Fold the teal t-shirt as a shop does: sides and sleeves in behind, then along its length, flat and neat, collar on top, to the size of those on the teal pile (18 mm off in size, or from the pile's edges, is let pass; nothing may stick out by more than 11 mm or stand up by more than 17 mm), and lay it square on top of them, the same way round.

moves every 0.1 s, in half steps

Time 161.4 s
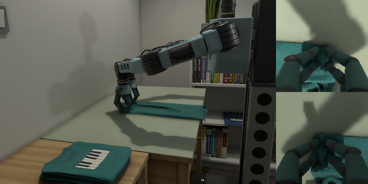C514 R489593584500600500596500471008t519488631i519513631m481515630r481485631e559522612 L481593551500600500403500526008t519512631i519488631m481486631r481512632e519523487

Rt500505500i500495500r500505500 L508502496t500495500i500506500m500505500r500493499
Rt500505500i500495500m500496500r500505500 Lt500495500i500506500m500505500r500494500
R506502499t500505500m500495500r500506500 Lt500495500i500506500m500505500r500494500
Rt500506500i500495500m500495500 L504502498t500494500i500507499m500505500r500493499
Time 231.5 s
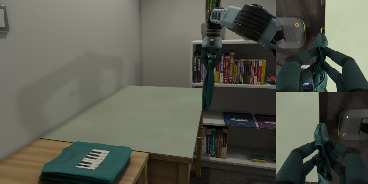C514 R594534547494600502595506470001t519496631i519513631m481509631r481492632e647486604 L583534516495600502405494530002t519507631i519489631m481487631r481505633e592490439

R514486495497500490500 L514486495497500490500
R511490496 L511490496
hold
hold
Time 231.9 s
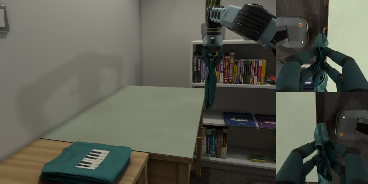C514 R595532547497600501595503470001t519496631i519514631m481509631r481492632e647486603 L585532516498600501405498531002t519507631i519489631m481487631r481505633e592489440

hold
hold
hold
hold
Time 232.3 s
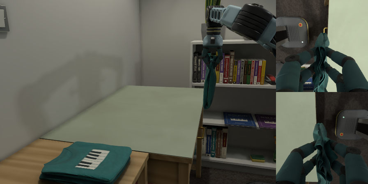C514 R595532547498600501595503470001t519496631i519514631m481509631r481492632e647486603 L585532515498600501405498531002t519507631i519489631m481487631r481505633e592489440

hold
hold
hold
hold
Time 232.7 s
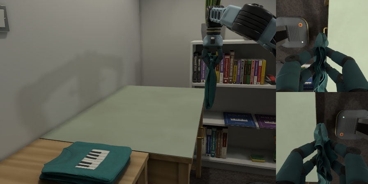C514 R595532547498600501595503470001t519496631i519514631m481509631r481492632e647486603 L585532515498600501405498531002t519507631i519489631m481487631r481505633e592489440

hold
hold
hold
hold
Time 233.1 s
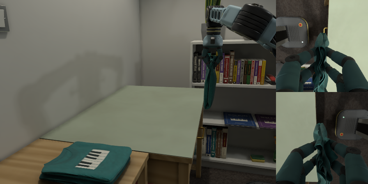C514 R595532547498600501595503470001t519496631i519514631m481509631r481492632e647486603 L585532515498600501405498531002t519507631i519489631m481487631r481505633e592489440

hold
hold
hold
hold
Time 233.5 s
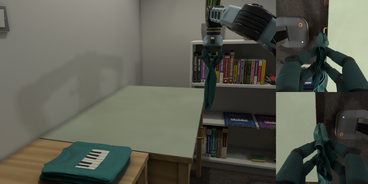C514 R595532547498600501595503470001t519496631i519514631m481509631r481492632e647486603 L585532515498600501405498531002t519507631i519489631m481487631r481505633e592489440

B500503500
B501509500
B502516500
B503522501
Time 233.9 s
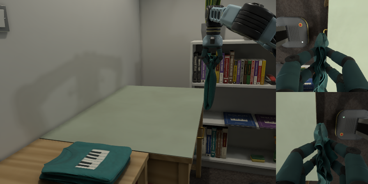C514 R593532543497600501595503470001t519496631i519514631m481509631r481492632e645486600 L583532512498600501405498531002t519507631i519489631m481487631r481505633e591489437

R499500494 B504529501
B505535501
B506541501
B507547502
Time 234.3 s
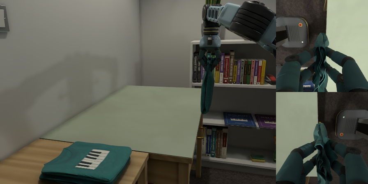C514 R586532528497600501595503470001t519496631i519514631m481509631r481492632e638486587 L576532497498600501405498530002t519507631i519489631m481487631r481505633e584489423

B507552502
B508556501
B508560501
B509564502
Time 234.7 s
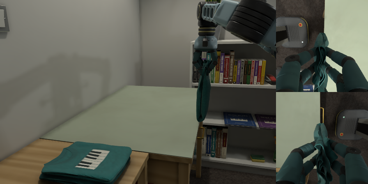C514 R575532505498600501596503471001t519496631i519514631m481509631r481492632e628486565 L565532474498600501405498530002t519507631i519489631m481487631r481505633e574489401

B509567502
B510570502
B510572502
B510573502
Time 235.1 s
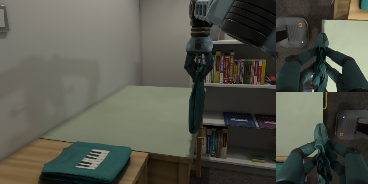C514 R562532477498600501596503471001t519496631i519514631m481509631r481492632e614486538 L552532446498600501404498529002t519507631i519489631m481487631r481505633e562489374

B510573502
B510573502
B510573502
B510572502
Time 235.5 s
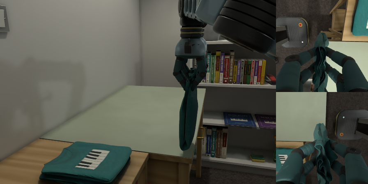C514 R548532448498600501596503472001t519496631i519514631m481509631r481492632e600486509 L538532416498600501404498529002t519507631i519489631m481487631r481505633e549489344

B510570502
B510567502
B509563502
B508559502
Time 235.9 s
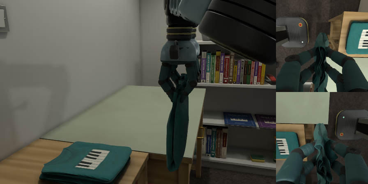C514 R535532421498600501596503472001t519496631i519514631m481509631r481492632e587486482 L526532390498600501404498528002t519507631i519489631m481487631r481505633e537489317

B507555502
B507551501
B507546501
B506540501
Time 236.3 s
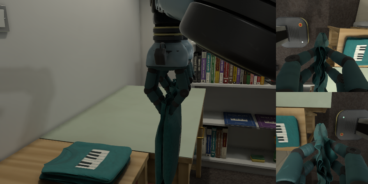C514 R526532401498600501596503473001t519496631i519514631m481509631r481492632e577486462 L517532370498600501404498528002t519507631i519489631m481487631r481505633e528489297

B505534501
B504528501
B503521501
B502514500
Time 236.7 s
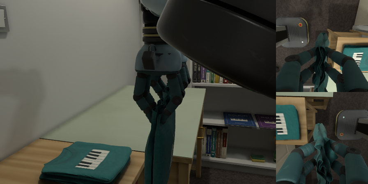C514 R522532391498600501596503473001t519496631i519514631m481509631r481492632e572486450 L512532359498600501404498527002t519507631i519489631m481487631r481505633e523489285

B501508500
hold
hold
hold
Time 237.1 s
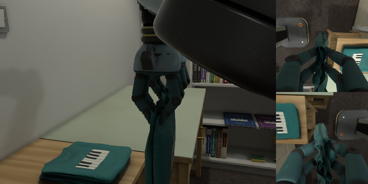C514 R521532390498600501596503473001t519496631i519514631m481509631r481492632e571486448 L512532359498600501404498527002t519507631i519489631m481487631r481505633e522489283

hold
hold
hold
hold
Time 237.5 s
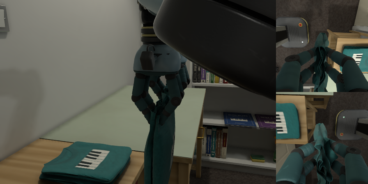C514 R521532390498600501596503473001t519496631i519514631m481509631r481492632e571486448 L512532358498600501404498527002t519507631i519489631m481487631r481505633e522489283

hold
hold
R512498501 L514498501
R525498504500498500500 L526498502500498500500
R536498505 L539498505
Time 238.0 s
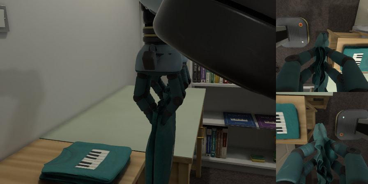C514 R523532390498600501596503473001t519496631i519514631m481509631r481492632e572486449 L513532359498600501404498527002t519507631i519489631m481487631r481505633e522489283

R545496507 L549496505
R552496508500496497500 L556496506500498497500
R557496509 L559496506500496497500
R559496508500496497500 L563498506
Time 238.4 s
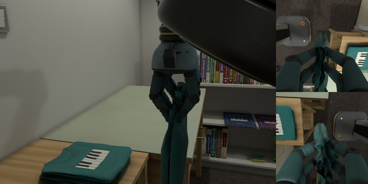C514 R530532392498600501597502475001t519496631i519514631m481509631r481492632e576486453 L521532360498600501403498526002t519507631i519489631m481487631r481505633e523488284

R562496508 L568498507498496499500
R565496510500496497500 L569496509498496499500
R567496509 L572496508500496497500
R568498510500496497500 L572496508500496497500
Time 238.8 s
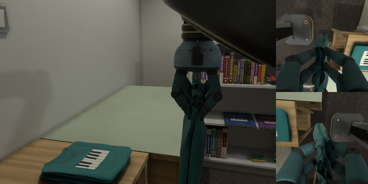C514 R540532393498600500597502476001t519496631i519514631m481509631r481492632e581487457 L532531361498600500403498524002t519506631i519489631m481487631r481505633e524485286

R567498509500496497500 L571498507500496497500
R564498509500496497500 L568496507
R561496510500496497500 L565496508500496497500
R557496509501496498500 L561498507
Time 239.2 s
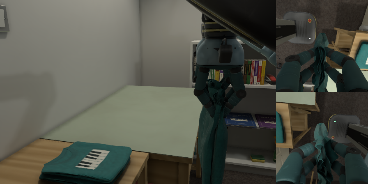C514 R550531395499600500598501478001t519496631i519514631m481509631r481492632e586487461 L543531363499600500402499522002t519506631i519489631m481487631r481505633e525483289

R553496506501496498500 L556498506500496497500
R546498506e529498512 L550498504
R540498504500498497500 L543498503
R526498502 L530498501500498500500
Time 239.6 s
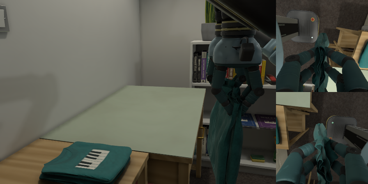C514 R558531396499600500598501480001t519496631i519514631m481509631r481492632e591487464 L551531364500600500402500520002t519506631i519489631m481487631r481505633e526481292

hold
R506498499
hold
hold
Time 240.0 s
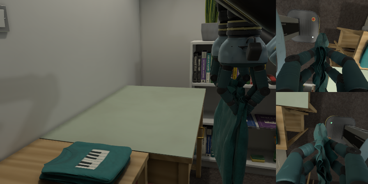C514 R560531396500600500598500480001t519496631i519514631m481509631r481492632e592488464 L553531364500600500402500520002t519506631i519489631m481487631r481505633e526480293

hold
hold
hold
hold
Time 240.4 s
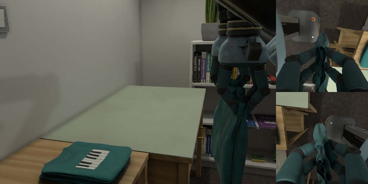C514 R560531396500600500598500480001t519496631i519514631m481509631r481492632e592488464 L553531364500600500402500520002t519506631i519489631m481487631r481505633e526480293

hold
B505500499
B515501497
B528501494
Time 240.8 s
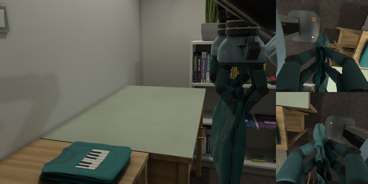C514 R558531397500600500598500480001t519496631i519514631m481509631r481492632e590488465 L552530364499600500402499520002t519506631i519489631m481487631r481505633e524480293

B540501492
B548501491
B551502490
R501500498 B550502490
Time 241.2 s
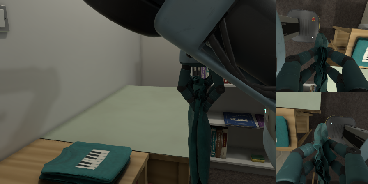C514 R540531404500600500597500477001t519496631i519514631m481509631r481492632e575488470 L532531371500600500403500522002t519506631i519489631m481487631r481505633e504480301

B544502491
B534501493
B521501495
B509500498
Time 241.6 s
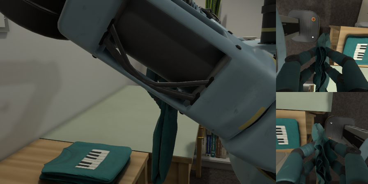C514 R526531409501600500597499475001t519496631i519514631m481509631r481492632e563487475 L518531377500600500403500525002t519506631i519489631m481487631r481505633e488480307

hold
B500500500
B502500499
B503500499
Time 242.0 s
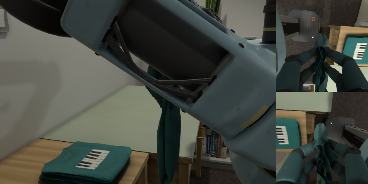C514 R527531409500600500597500475001t519496631i519514631m481509631r481492632e562488475 L519530377500600500403500525002t519506631i519489631m481487631r481505633e487480307

B505500499
B506501499
B506501499
B506500499
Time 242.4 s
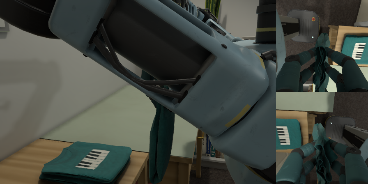C514 R524531410500600500597500475001t519496631i519514631m481509631r481492632e561488476 L516531378500600500403500525002t519506631i519489631m481487631r481505633e485480308

B507500499
B509500498
B509501498
B509501498
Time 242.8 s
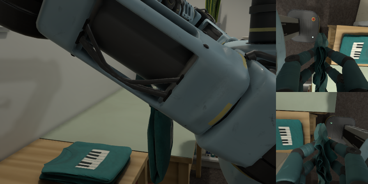C514 R521531411500600500597500474001t519496631i519514631m481509631r481492632e558488477 L513531379500600500403500525002t519506631i519489631m481487631r481505633e482480310

B510500498
B511500498
B510500498
B510501498
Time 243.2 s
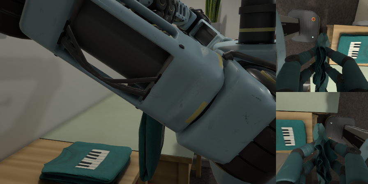C514 R517531413500600500596500474001t519496631i519514631m481509631r481492632e555488478 L509531381500600500403500526002t519506631i519489631m481487631r481505633e477480312

B511501498
B511501498
B511500498
B511500498
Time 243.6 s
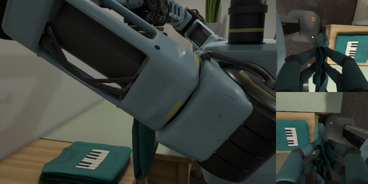C514 R513531414500600500596500473001t519496631i519514631m481509631r481492632e551488480 L504531382500600500404500527002t519506631i519489631m481487631r481505633e473480313

B511500498
B510500498
B510501498
B510501498
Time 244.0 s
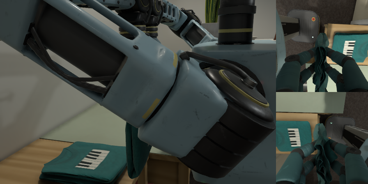C514 R510531416500600500596500473001t519496631i519514631m481509631r481492632e547488481 L500531384500600500404500527002t519506631i519489631m481487631r481505633e468480315

B509500498
B508500498
B508500498
B508501498
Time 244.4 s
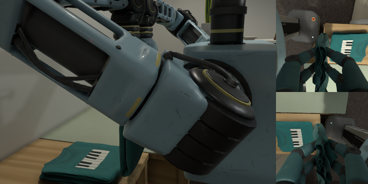C514 R506531418500600500596500472001t519496631i519514631m481509631r481492632e544488482 L497531386500600500404500528002t519506631i519489631m481487631r481505633e464480317

B507500499
B505500499
B504500499
B504501499
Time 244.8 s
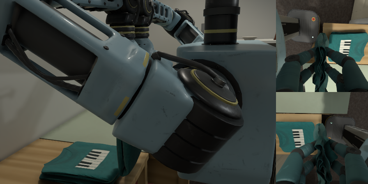C514 R504531419500600500596500472001t519496631i519514631m481509631r481492632e543488483 L495531387500600500404500528002t519506631i519489631m481487631r481505633e462480318

B503500499
B502500500
hold
hold
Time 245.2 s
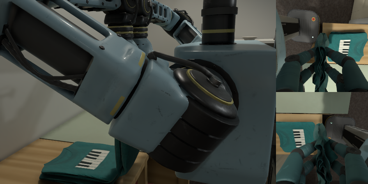C514 R503531419500600500596500472001t519496631i519514631m481509631r481492632e542488484 L494531387500600500404500528002t519506631i519489631m481487631r481505633e461480319

hold
hold
hold
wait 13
R500502500 L500504500
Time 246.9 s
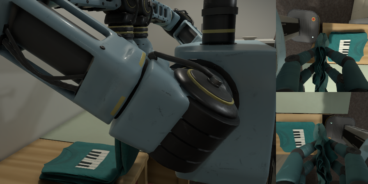C514 R503531419500600500596500472001t519496631i519514631m481509631r481492632e542488484 L494531387500600500404500528002t519506631i519489631m481487631r481505633e461480319

R499508502 L498508503
R495512504 L495514504500502500500
R495516504 L492516504
R492516504 L490518503
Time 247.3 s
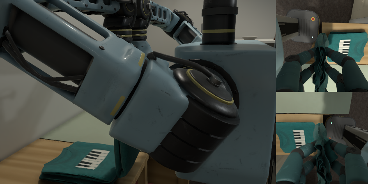C514 R502533420500600500596500472001t519496631i519514631m481509631r481492632e542488484 L493533388500600500404500529002t519506631i519489631m481487631r481505633e460481319

R490518503 L490518503
R489518501 L489518501
R486518502 L488518503
R485518503 L485518503
